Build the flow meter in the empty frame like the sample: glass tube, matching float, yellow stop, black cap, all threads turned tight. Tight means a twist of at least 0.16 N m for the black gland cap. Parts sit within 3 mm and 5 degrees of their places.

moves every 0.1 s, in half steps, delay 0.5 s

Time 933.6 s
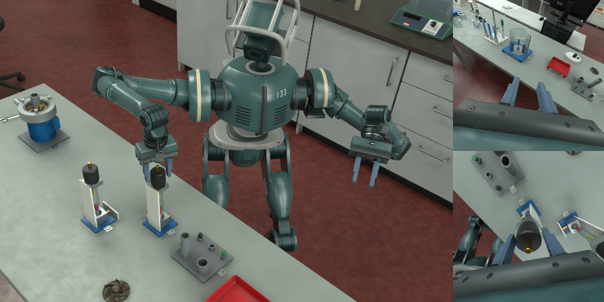C538 R457739519499600500420500440055e413695579 L602724502473553420405501532036e655748583

R500500500500392500500
R498500499500392500500
R500500500499392497500
R500500500501396498500e497512496
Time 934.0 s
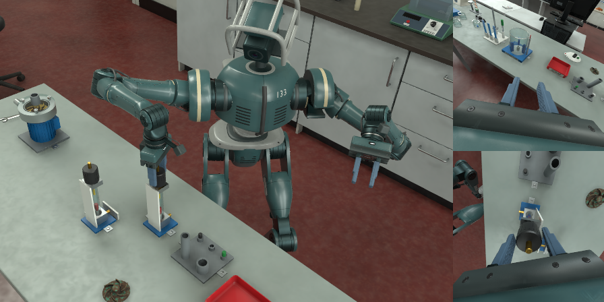C538 R457739519500600500486500401055e412697578 L602724502473553420405501532036e655748583

R500500500500414500500
R500500500500436500500
R500500500500464500500
R500500500500486500500
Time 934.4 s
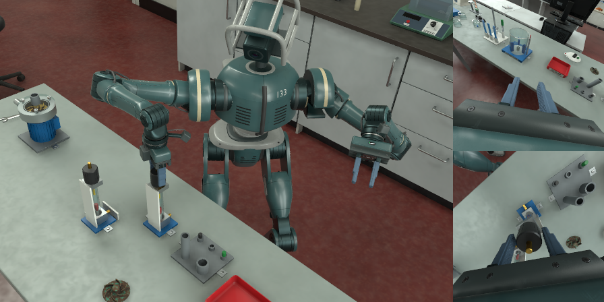C538 R457739519499600500561500421055e412698578 L602724502473553420405501532036e655748583

hold
R500500500500500500479
hold
hold
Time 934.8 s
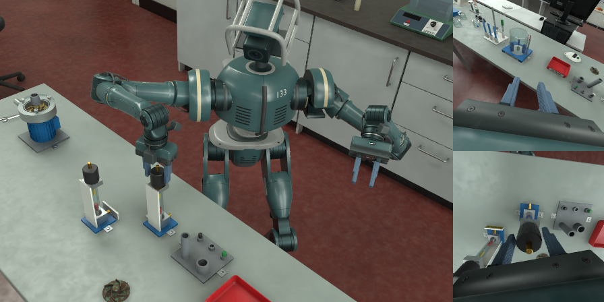C538 R457739519500600500594500467055e412700577 L602724502473553420405501532036e655748583

hold
hold
hold
hold
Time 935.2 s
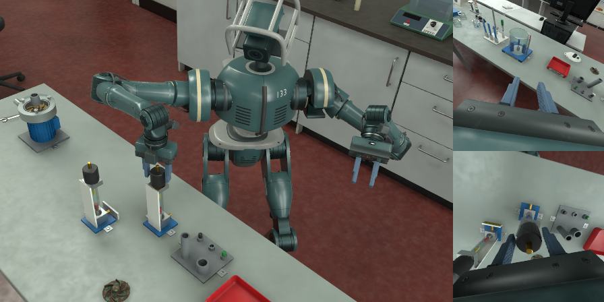C538 R457739519500600500595500470050e412700577 L602724502473553420405501532036e655748583

hold
R498500499500526500500
R498500499500552500500
R497500501502578501500
R497500501501598503500e502494501
R497500501501608503500
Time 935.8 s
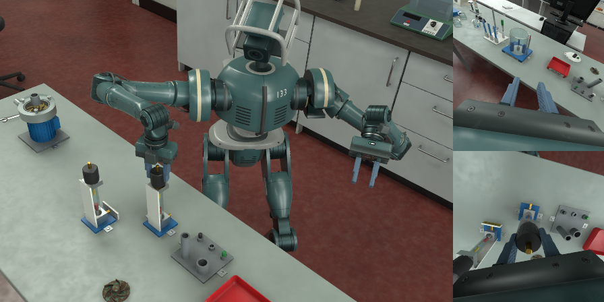C538 R457739519500600500595500470043e412700577 L602724502473553420405500532036e655748583

R497500501501608503500
R497500501501608503500e503494499
R497500501504610502500
R497500501504610502500
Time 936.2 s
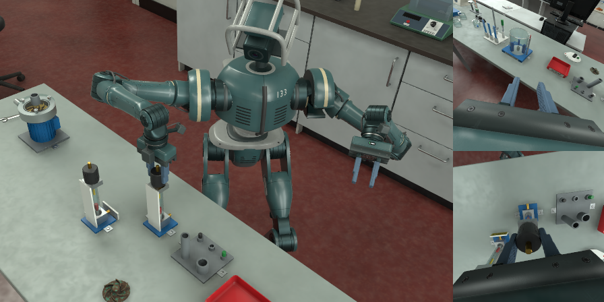C538 R457739519500600499567499426043e412699578 L602724502473553420405500532036e655748583

R499500502504608502500
R498500504504608502500e503494499
R498500504504610502500
R498500504504608500500
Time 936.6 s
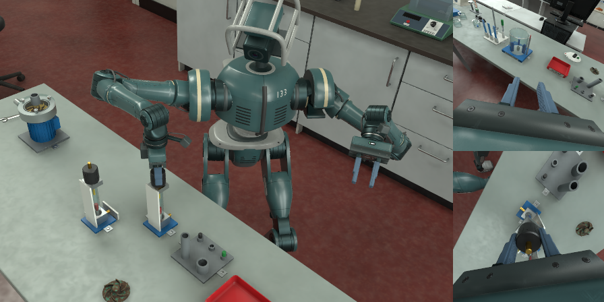C538 R458739519500600499494499400043e412698578 L602724502473553420405501532036e655748583

R498500504504608500500
R498500504504608500500e504490500
R500500504504608500500
R500500504504608500500e503494499
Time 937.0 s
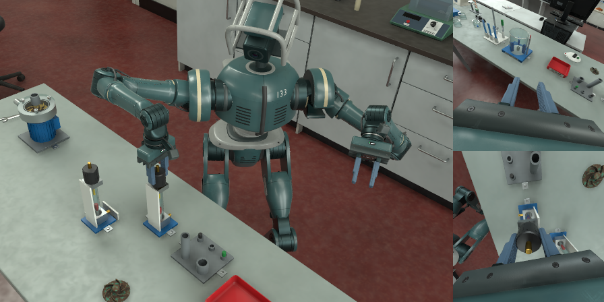C538 R457739519500600499425499434043e413696579 L602724502473553420405500532036e655748583

R500502504504610500500
R501502503503608499500
R501502503503608499500
R501502503503608499500e504492502
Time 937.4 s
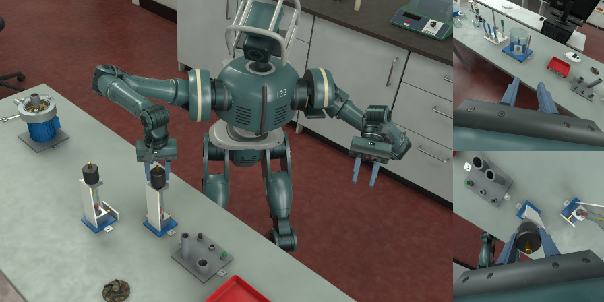C538 R457739519500600499400500506043e413694580 L602724502473553420405500532036e655748583

R501502503503608499500
R501502503503606499500
R501502503503604499500e505488503
R501502503503588499500
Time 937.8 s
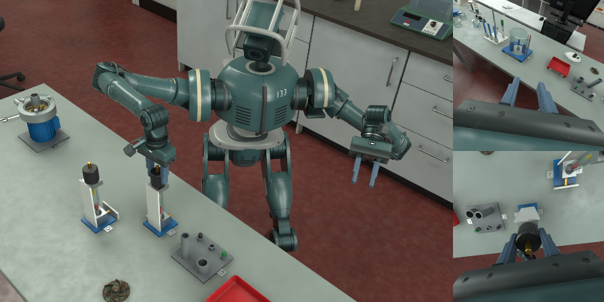C538 R457739519500600499435501576043e414691580 L602724502473553420405501532036e655748583

R501502503503566499512
R501502503503536499500
hold
R500498500501502498500
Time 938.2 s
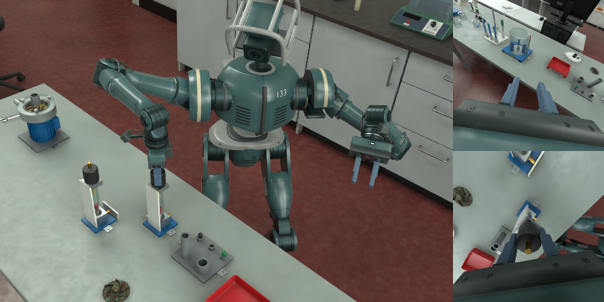C538 R457740519499600499507501600043e415689581 L602724502473553420405501532036e655748583

hold
hold
hold
R501500498500476500500
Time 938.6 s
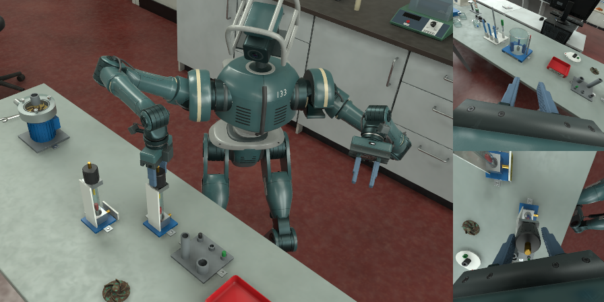C538 R457740519500600500537500593055e415688582 L602724502473553420405501532036e655748583

R501500498500448500500
R500500500500422500500e494516494
R500500500498404499500
R498502499499396497500
R500500500499394497500
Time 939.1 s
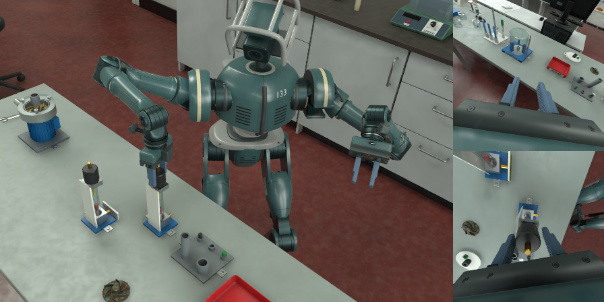C538 R457740519500600500536500593055e415688582 L602724502473553420405501532036e655748583

R500500500500394500500
R500500500500394500500e495516493
R500500500498394499500
R500500500499394497500
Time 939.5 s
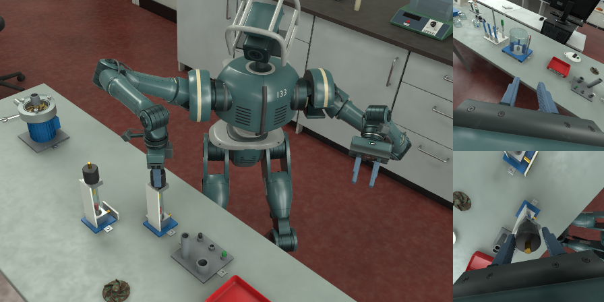C538 R457740519500600500476500597055e414691581 L602724502473553420405501532036e655748583

R499500502500394500500
R500500500500394500500
R500500500499394497500e497510496
R500500500499394497500
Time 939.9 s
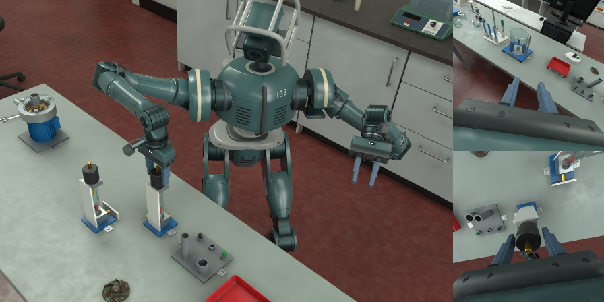C538 R457740519500600500415500552055e413694579 L602724502473553420405500532036e655748583

R498500499498394499500e496516495
R500500500500394500500
R500500500500394500500
R500500500501394498500
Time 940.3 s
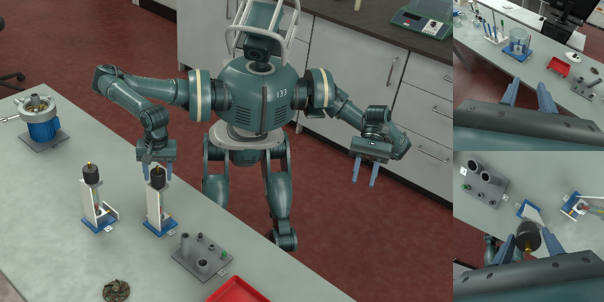C538 R457740519500600500403500476055e413695579 L602724502473553420405501532036e655748583

R500500500501394498500
R500500500499394497500e497512496
R500500500498394499500
R500502500500394500500
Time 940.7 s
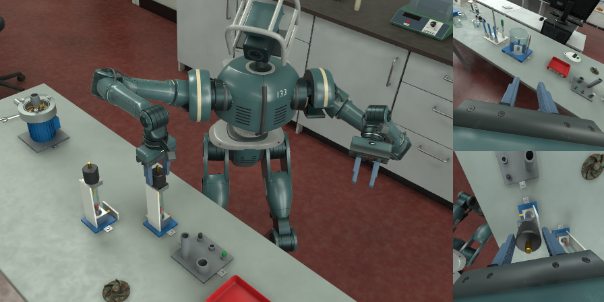C538 R457740519500600500448500415055e413697578 L602724502473553420405501532036e655748583

R500500500500394500500
R500500500501398498500e497512496
R500500500499414497500
R498500499498434499500
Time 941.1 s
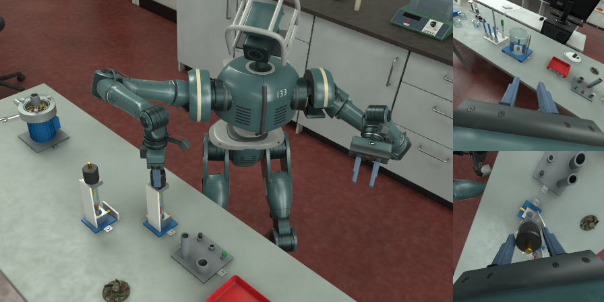C538 R457740519500600500524500403055e412699578 L602724502473553420405501532036e655748583

R500498500500464500500
R500500500500488500500
hold
R500500500500500500479
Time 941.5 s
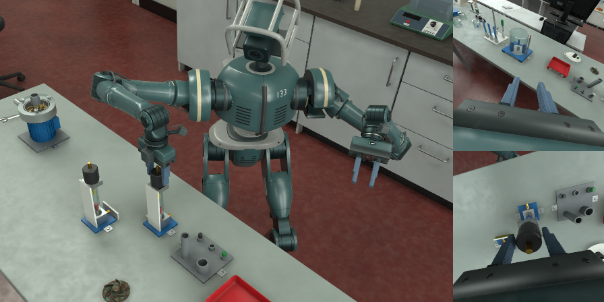C538 R457740519500600500584500446055e412700577 L602724502473553420405501532036e655748583

hold
hold
hold
hold
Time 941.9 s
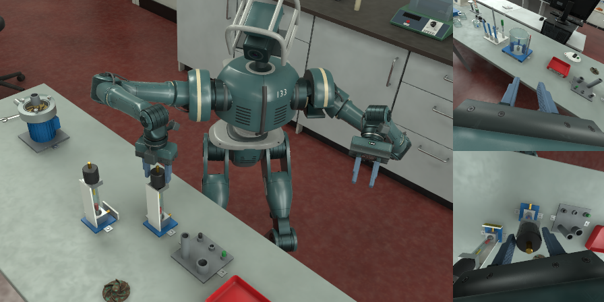C538 R457740519500600499594500466055e412700577 L602724502473553420405501532036e655748583

hold
R499500502500524500500
R499500502502552501500
R499500502501578503500
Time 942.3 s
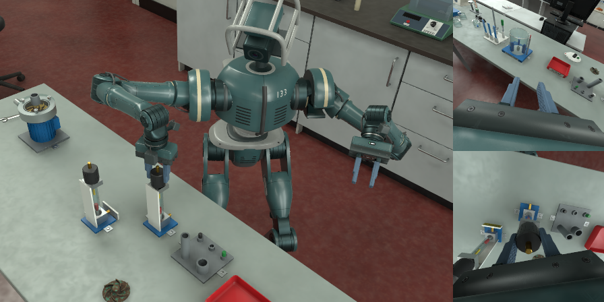C538 R457740519500600499594500466043e412700577 L602724502473553420405501532036e655748583

R499500502501596503500
R499500502502606501500e503496499
R499500502502606501500
R499500502504606502500
R499500502504606502500e503492499
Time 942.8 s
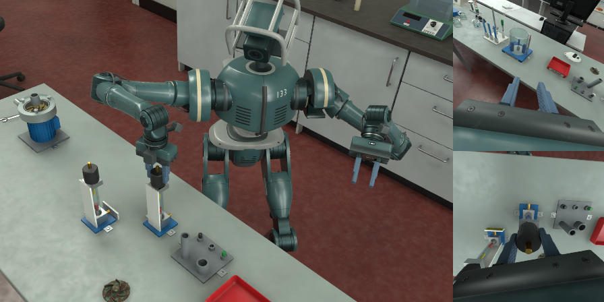C538 R457740519500600499583499444043e412699578 L602724502473553420405501532036e655748583

R499500502504608502500
R499500502504608502500
R498500504504606502500e503492499
R498500504504606500500
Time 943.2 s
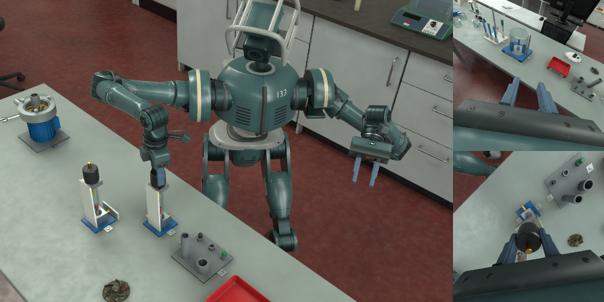C538 R457740519500600499521499402043e412698578 L602724502473553420405501532036e655748583

R498502504504606500500
R499502502504606500500
R499502502504606500500e503496499
R501502503504606500500
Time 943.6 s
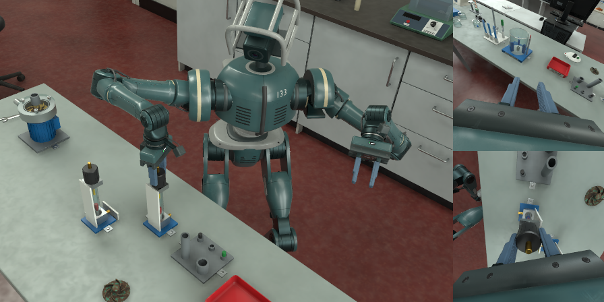C538 R457740519500600498445499416043e412697579 L602724502473553420405500532036e655748583

R501502503503606499500
R501502503503606499500
R501502503503606499500
R501502503503606499500e502494501
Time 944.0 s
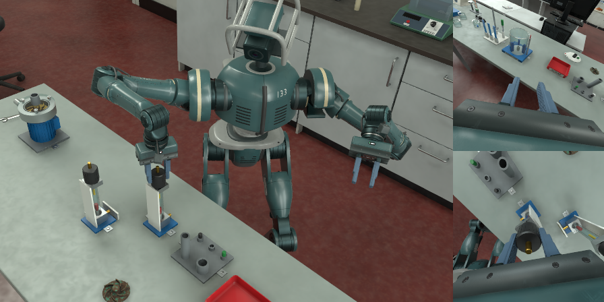C538 R457740519500600499402499479043e413695579 L602724502473553420405501532036e655748583

R501502503503606499500
R501502503503606499500
R501502503503608499500e504490505
R501502503503606499500
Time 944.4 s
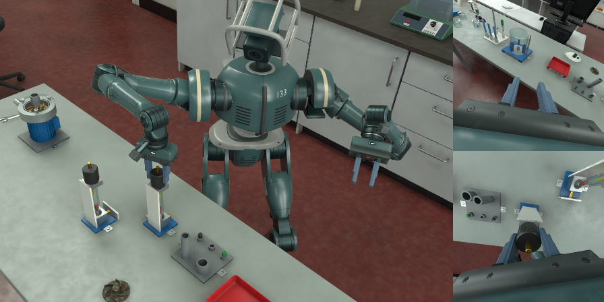C538 R457740519500600499416500554043e414692580 L602724502473553420405501532036e655748583

R497502501502592501500
R501502503502572501500
R501502503504546502500
hold
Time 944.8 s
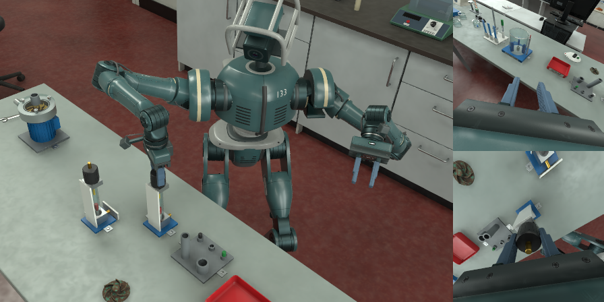C538 R457740519500600499478501597043e414690581 L602724502473553420405501532036e655748583

hold
hold
R498500504503506499513
hold
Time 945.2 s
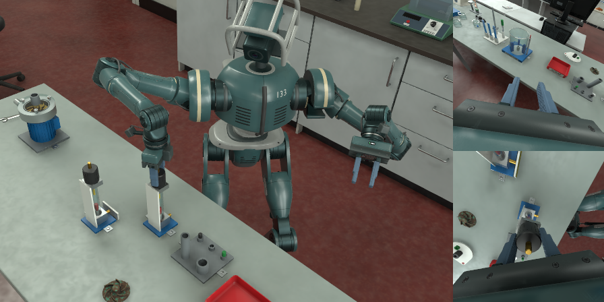C538 R457740519501600499531501595044e415688582 L602724502473553420405500532036e655748583

hold
hold
R501490498500502500514
R501474498e504494497
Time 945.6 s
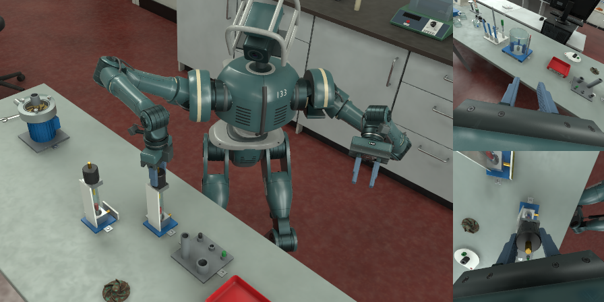C538 R458740519500600499535501594044e415688582 L602724502473553420405500532036e655748583

R500450500e507488499
R500430500e513476500
R501424510e512474507
R508430532e506476519
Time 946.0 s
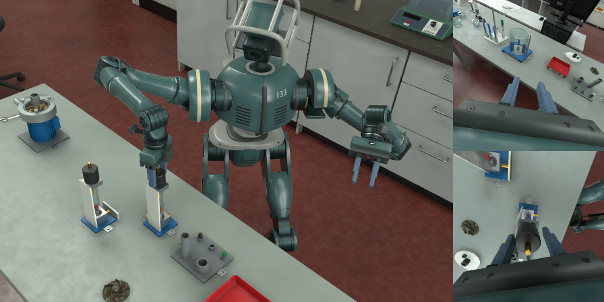C538 R457740519501600500537500593065e415688582 L602724502473553420405501532036e655748583

R514448558e501474539
R519470581e496474562
R523488592502500501500e496476573
R521492591e502474576
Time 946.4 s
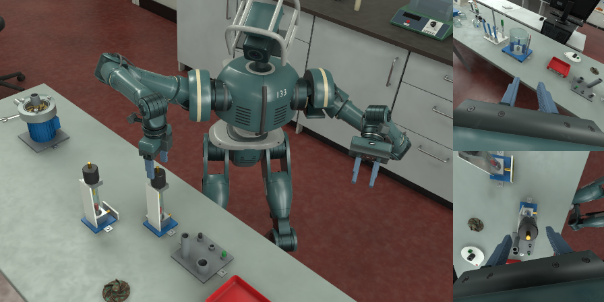C538 R457726520501600500537500593070e417684583 L602724502473553420405500532036e655748583

R518494576e507474570
R513496555e510478556
R508498532e509486534
R502500513e504494514
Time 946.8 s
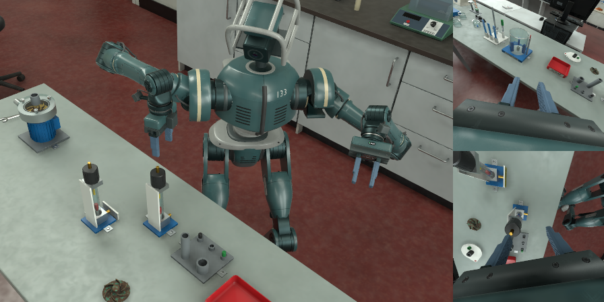C538 R461719535500600499537500593070e417679594 L602724502473553420405501532036e655748583

hold
R500500500
hold
hold
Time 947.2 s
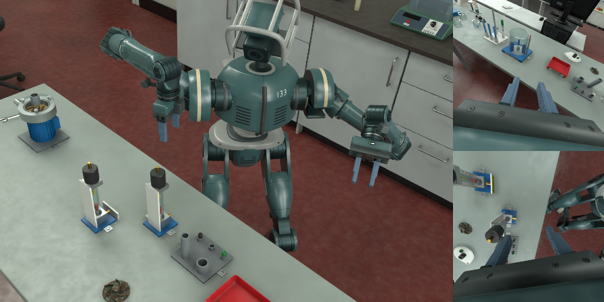C538 R464718548500600500537500593070e418674606 L602724502473553420405501532036e655748583

hold
hold
hold
hold
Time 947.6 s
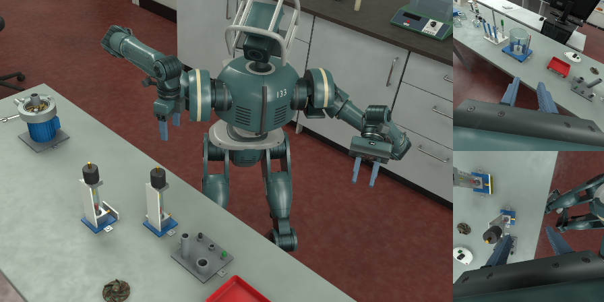C538 R464718548500600500537500593070e418674607 L602724502473553420405501532036e655748583

hold
hold
hold
hold
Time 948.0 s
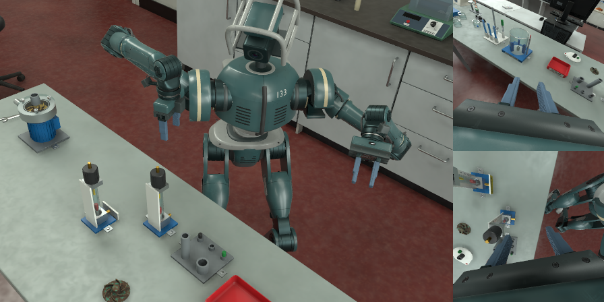C538 R464718548500600500537500593070e418674607 L602724502473553420405501532036e655748583

done
